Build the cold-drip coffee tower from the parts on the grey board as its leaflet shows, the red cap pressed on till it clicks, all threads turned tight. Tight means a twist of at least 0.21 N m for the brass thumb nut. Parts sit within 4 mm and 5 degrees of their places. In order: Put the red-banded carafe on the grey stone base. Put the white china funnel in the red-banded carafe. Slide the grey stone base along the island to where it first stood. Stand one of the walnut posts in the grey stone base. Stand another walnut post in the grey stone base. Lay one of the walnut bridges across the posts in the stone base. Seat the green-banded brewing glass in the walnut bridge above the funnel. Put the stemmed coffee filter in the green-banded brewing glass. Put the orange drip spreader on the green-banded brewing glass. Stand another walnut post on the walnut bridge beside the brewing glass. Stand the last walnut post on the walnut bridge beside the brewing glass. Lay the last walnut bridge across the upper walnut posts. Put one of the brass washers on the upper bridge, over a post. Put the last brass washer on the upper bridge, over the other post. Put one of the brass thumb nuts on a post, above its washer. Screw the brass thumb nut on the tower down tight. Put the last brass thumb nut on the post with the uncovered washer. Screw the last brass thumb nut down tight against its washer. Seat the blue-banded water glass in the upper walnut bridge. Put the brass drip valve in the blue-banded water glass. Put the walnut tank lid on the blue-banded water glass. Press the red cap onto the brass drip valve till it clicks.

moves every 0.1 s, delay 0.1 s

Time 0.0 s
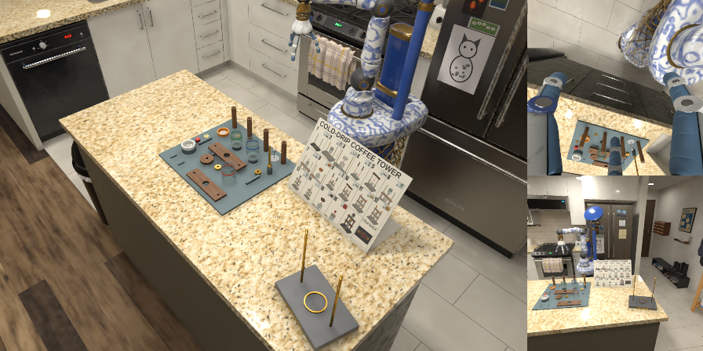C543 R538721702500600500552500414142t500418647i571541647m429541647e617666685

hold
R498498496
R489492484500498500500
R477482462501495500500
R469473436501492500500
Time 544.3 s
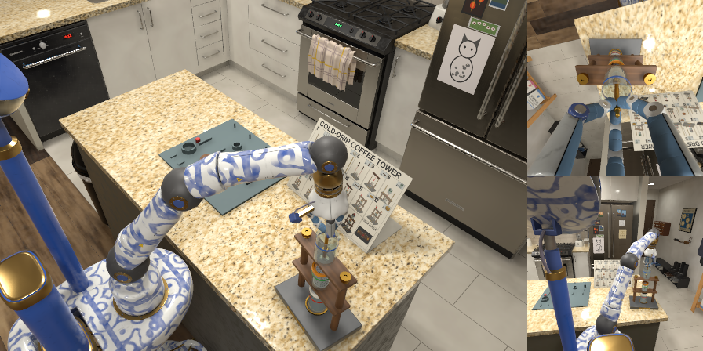C543 R531694414511599506500494600003t500493646i510506646m491506646e449661416

R499505500
R499505500
R500505500
R500505500
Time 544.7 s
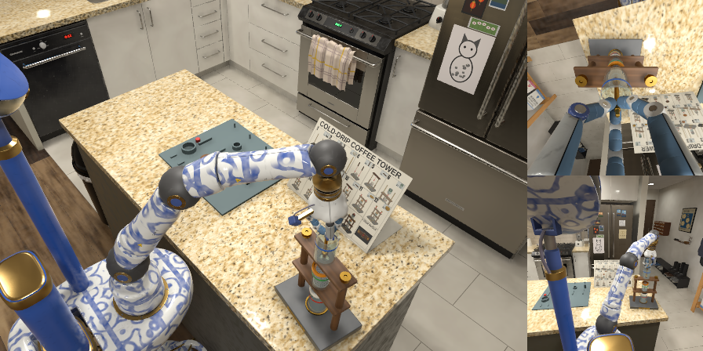C543 R531697413511599506500494600003t500493646i510506646m491506646e447660416

R500506500
R500506500
R500505500
R500504500
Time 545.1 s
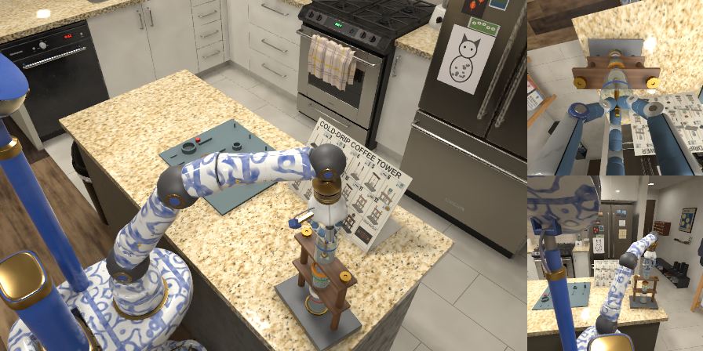C543 R531699413511599506500494600003t500493646i510506646m491506646e447660416

R500500500
hold
hold
hold
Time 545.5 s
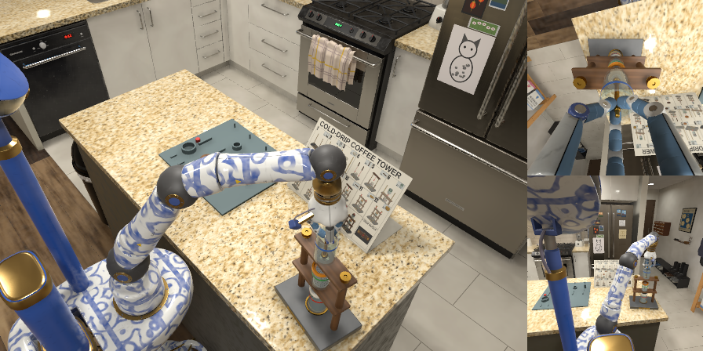C543 R531699413511599506500494600003t500493646i510506646m491506646e447660416

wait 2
Rt501505498i485494491m513496494
Rt500502499i493497496m506498497
Rt500499500i501500500m499500500
Rm499501500
Rt500498500i501501500m499501500
Rt500498500i501501500m499501500
Rt500496500i503502500m497502500
hold
Rt500496500
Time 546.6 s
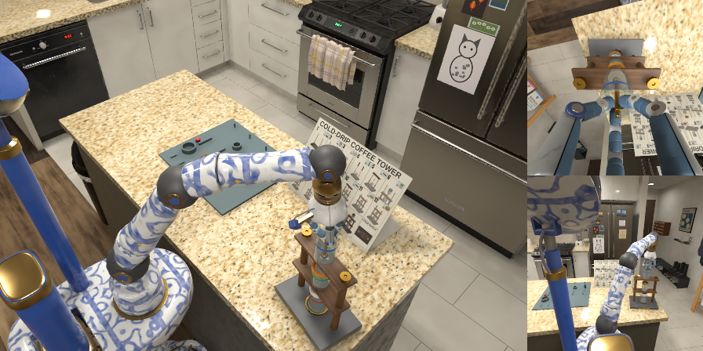C543 R531699413511599506500494600011t500489646i513508646m487508646e447660416

Ri499499500m501500500
R500492500t500493500i502501500m497501500
R500482500t500497500i500499500m500500501
R499477500t500493500i505503500m495502500
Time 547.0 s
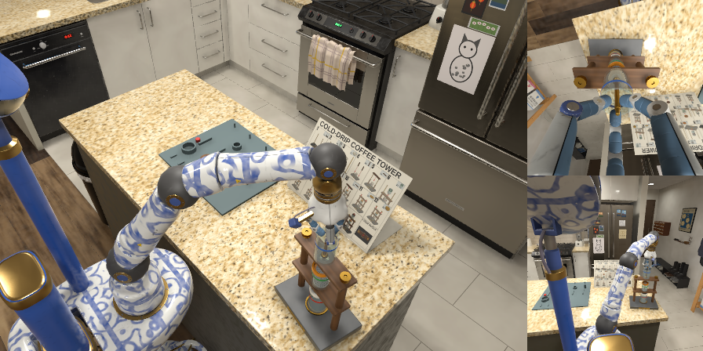C543 R531697413511599506500494600017t500484646i514508646m486508646e447660416

R498478501t500490500i509505500m491505500
R491485508500499500500t500485500i514508500m487508500
R481495519500497500500t500483500i516509500m484509500
R470503532500495500500t500483500i516509500m484509500
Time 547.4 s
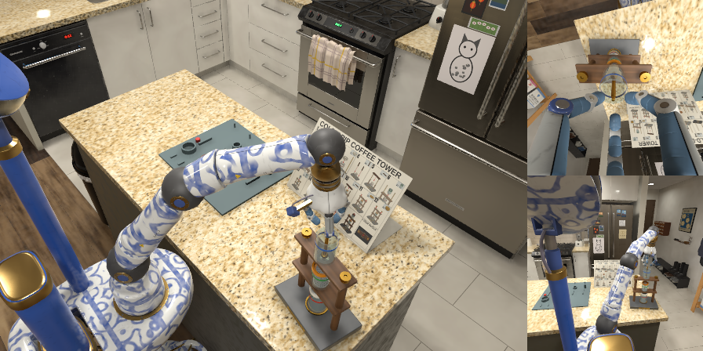C543 R530690415511599506499494600034t500474646i521512646m478512646e449661417

R461508543499493500500
R458512550499491501500
R458515554499490501500
R461518556499489501500
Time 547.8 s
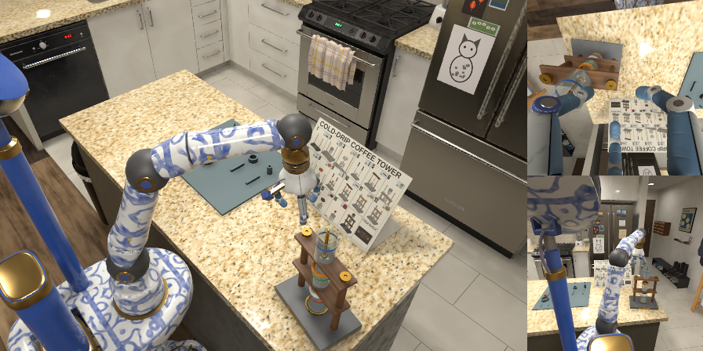C543 R515693431511599506490495599068t500458646i536521646m463521646e430652421

R462520557499488501500
R465522557500488501500
R467524557500488501500
R468526558499487501500
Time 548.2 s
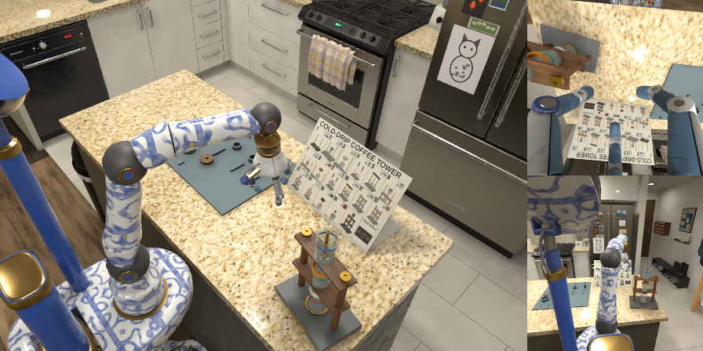C543 R498703458509599506472496596070t500457646i537521646m463521646e418649424

R469528558499487501500
R471530558500487501500
R472531557500487501500
R473532556500487500500
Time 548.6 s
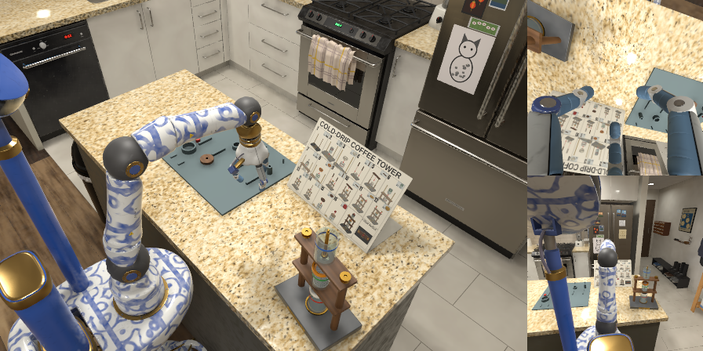C543 R487714480507600506456498590070t500457646i537521646m463521646e417649428

R473533556500486500500
R474534556501486500500
R474535556501487501500
R474536556501488501500
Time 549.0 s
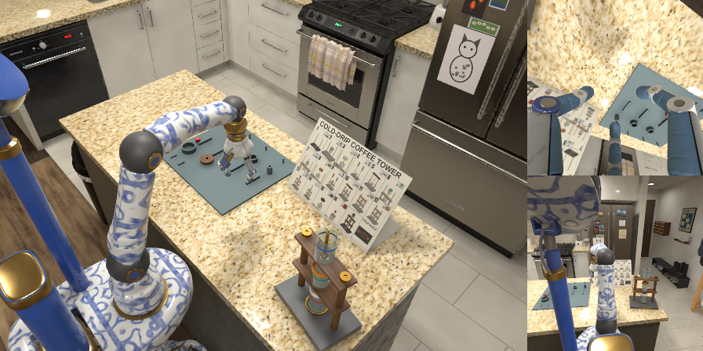C543 R476728504506600506439499579070t500457646i537521646m463521646e424652436

R474537555500488500500
R474537555501488500500
R474537555501488500500
R473537554501489500500
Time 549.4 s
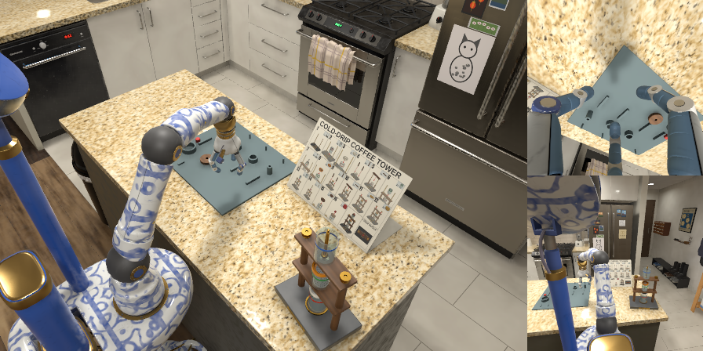C543 R464745530504600506425499566070t500457646i537521646m463521646e431659451

R472537554501490500500
R471537554501490500500
R471536555501491500500
R472533553501493500500
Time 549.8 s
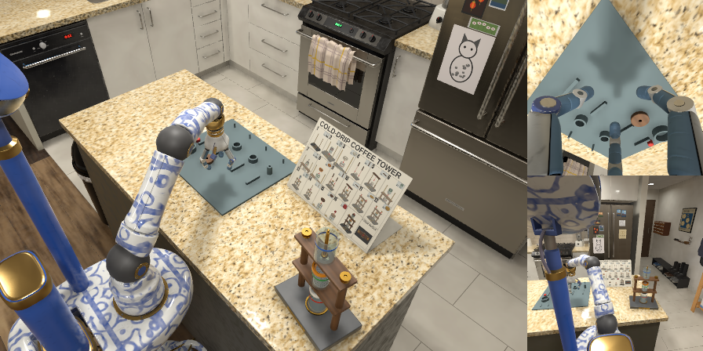C543 R452760552502600506416499554070t500457646i537521646m463521646e435672470

R474528548501494500500
R479521539502496500500
R485514529
R492508517
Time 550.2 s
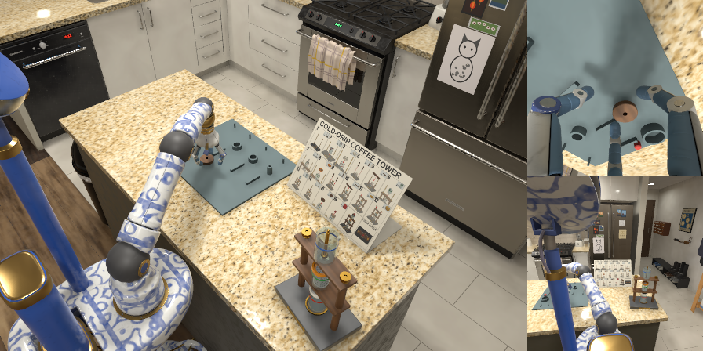C543 R441771571501600506412498547070t500457646i537521646m463521646e431690487

R498503507
hold
hold
R501500500500500500500
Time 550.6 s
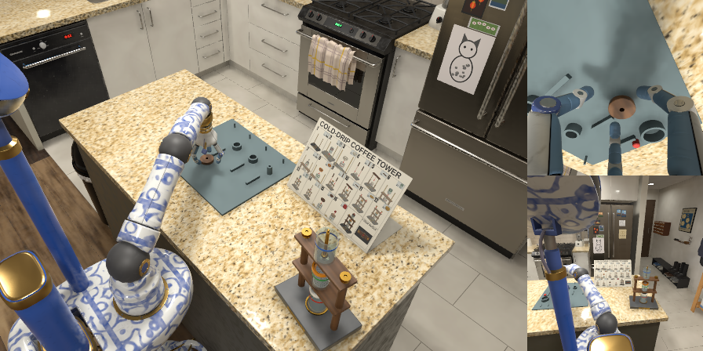C543 R440772574502600507412498547070t500457646i537521646m463521646e429695490

hold
B500501500
B502509500
B504520499
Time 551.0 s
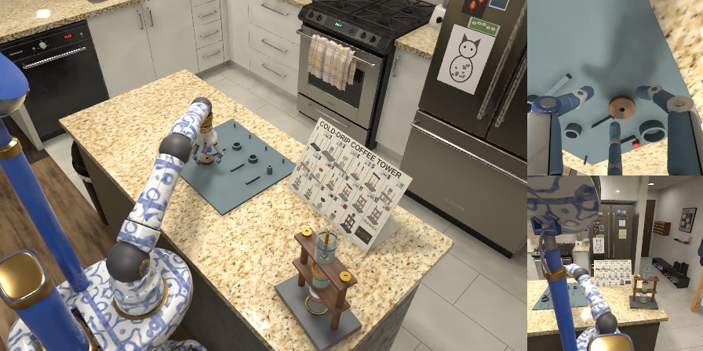C543 R440772574502600507412498547070t500457646i537521646m463521646e429695491

B505527499
B504525499
B502515500
hold
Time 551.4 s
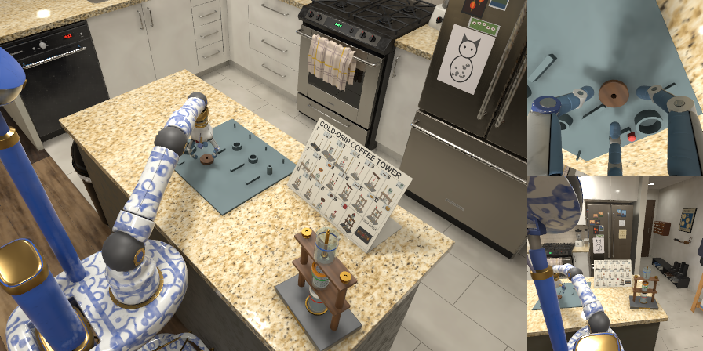C543 R435772583502600507412498547070t500457646i537521646m463521646e424695499

hold
hold
hold
hold
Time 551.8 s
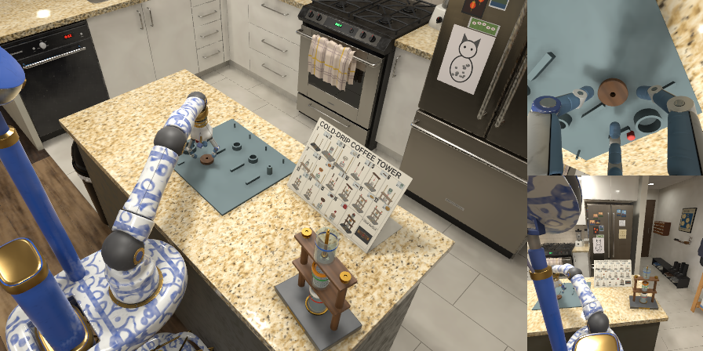C543 R434772583502600507412498547070t500457646i537521646m463521646e424695500

hold
R502500500
R503500501
R503500501
